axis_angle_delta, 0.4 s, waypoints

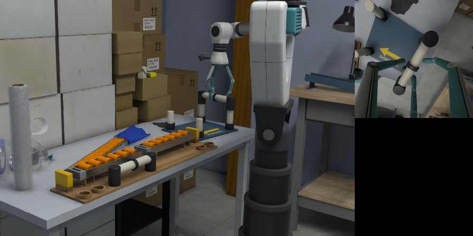R 379 -710 891, 2 2 -100, -40 -91 -2, 58, tips 0 -35 200, 31 18 199, -31 18 200. Base. Camera -218 1335 1307, 35 -91 -24, -93 -36 2

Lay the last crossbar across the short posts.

position: 0.2 4.8 5.8; rotation: -0.03 0.09 -1.00 5.2; gripper: 6.0; thumb: 0.0 -0.1 0.0; index: 0.1 0.0 0.0; middle: -0.1 0.1 0.0
base: 0.0 0.0 0.0
